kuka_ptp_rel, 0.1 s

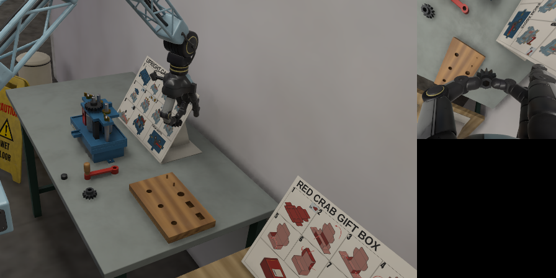R joints -15 45 5 88 -5 47 -7, 768 245 240, 0 0 -100, 87 50 0, 18, tips 0 -22 157, 30 103 173, 0 19 159, -30 94 177. Torso joints 596. Base. Camera 86 -879 973, 51 69 -52, 83 -54 10

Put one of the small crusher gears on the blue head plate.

PTP_REL {A1 -2.45, A2 -0.58, A3 -0.91, A4 0.25, A5 0.59, A6 -0.02, A7 4.67}
GRIP(2.9)
